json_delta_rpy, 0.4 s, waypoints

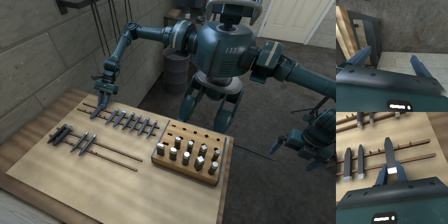R 507 -425 30, 69 13 -71, 19 -98 1, 23. L 379 420 114, 0 0 -100, 0 100 0, 110. Base. Camera 852 190 664, -58 -35 -74, -53 85 1

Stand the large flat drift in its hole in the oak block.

{"right": {"position": {"x": -0.1, "y": 1.9, "z": 31.7}, "rotation": {"roll": 0.3, "pitch": 0.0, "yaw": -0.3}, "grip": 0.00}, "left": {"position": {"x": -0.2, "y": 0.1, "z": 0.0}}, "base": {"forward": 0.1, "left": 0.5, "turn_left": 0.0}}
